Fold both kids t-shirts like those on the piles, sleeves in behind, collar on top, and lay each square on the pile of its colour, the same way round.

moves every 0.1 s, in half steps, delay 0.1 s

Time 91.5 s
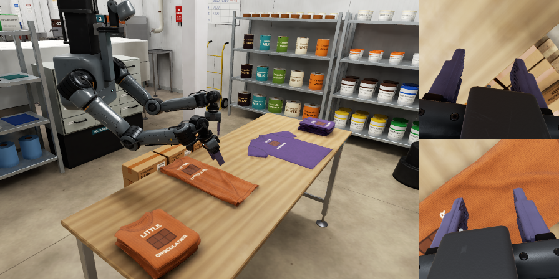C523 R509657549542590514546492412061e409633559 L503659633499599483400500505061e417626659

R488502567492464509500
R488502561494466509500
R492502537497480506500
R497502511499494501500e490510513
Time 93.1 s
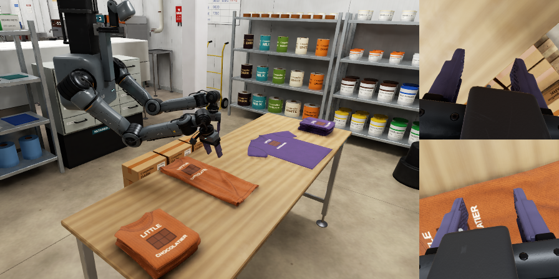C523 R505658569528594520575491435061e406636572 L502659633499599483400500505061e417626659

R488502558493464507504
R488504553493462510500
R490502551493462510500
R491500547493464507500
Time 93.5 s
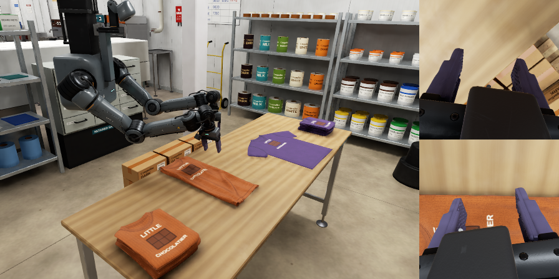C523 R503658582516597521591494459065e409632576 L502659633499599483400500505064e417626659

R492502543493464507500 L500500500500500500503
R492502537494464509500 L500500500
R493500530496468507500
R497500514496482504500
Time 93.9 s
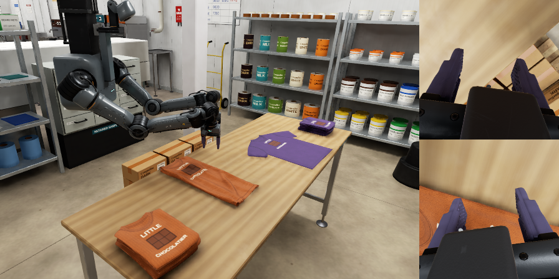C523 R501659591504598518599498487065e412627579 L502659633499599483400500505064e417626659

hold
hold
R500500500
hold
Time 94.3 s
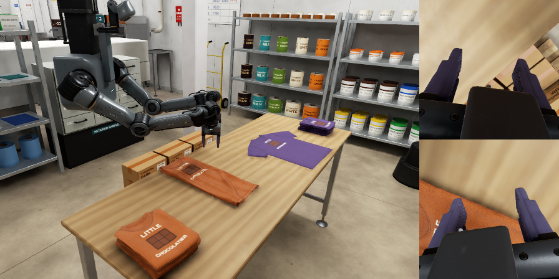C523 R500659593501599517600500495065e414625579 L503659633499599483400500505067e417626659

hold
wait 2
B501502495
B502506485
R500500500 B503512472
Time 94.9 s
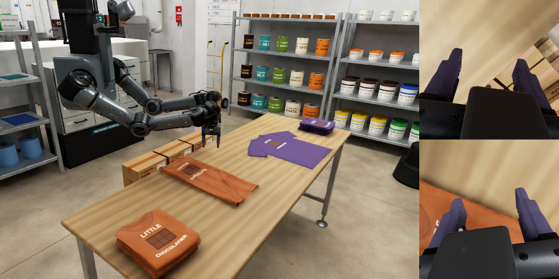C523 R500659593501599517600500494065e414625579 L503659633499599483400500506067e417626659

B505517459
B508522448
B509525439
B510528433
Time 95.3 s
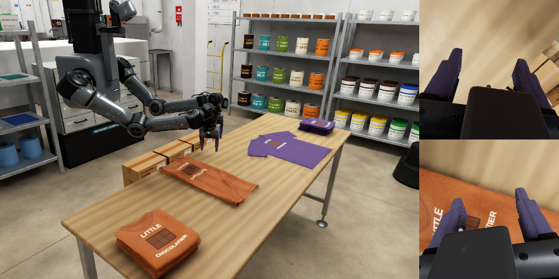C523 R498659581503599517598500482065e411625577 L505659620497599483402500517067e424626656

B511529429
B511530428
B510529429
B510528432
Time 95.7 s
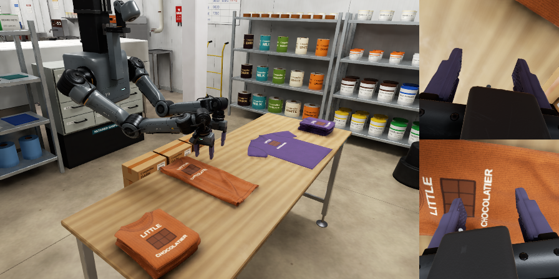C523 R492659560507599516592500461065e405625576 L507659597493599485408500538067e435626650

R499500499500500500500 B509525439
R500500500 B508522447
B506517458
B504512470
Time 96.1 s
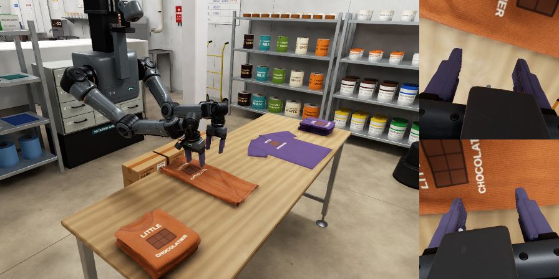C523 R482659543510598514583500444065e400625575 L504659576491599486417500555067e444626642

B502507483
hold
R500500500
hold
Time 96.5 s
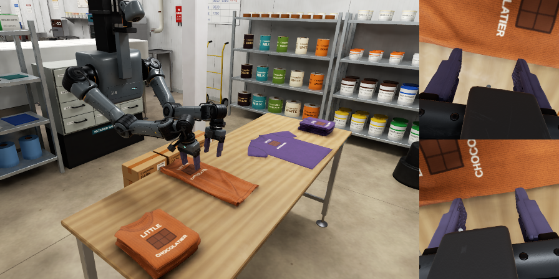C523 R478659538511599514580500439065e398625575 L502659570490599487420500560067e446626639

hold
R504514499 L503512497
R508528500 L504528493
R510536501 L506536491
